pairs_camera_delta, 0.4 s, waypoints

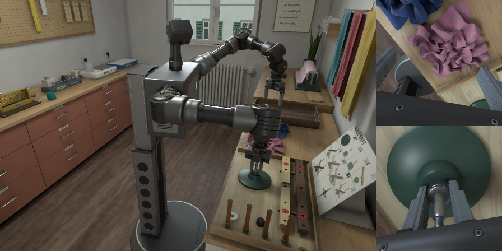R 327 219 1170, 0 89 45, 90 20 -39, 27. L 506 -152 1448, 0 89 45, 42 41 -81, 110. Base. Camera 789, 0 -89 -45

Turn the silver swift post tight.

R: position x=+0 y=-1 z=+0 rotation rx=-0.1 ry=+49.4 rz=+25.0 grip=-27 | L: position x=+0 y=+0 z=+0 | base forward=+0 left=+0 turn_left=+0.0
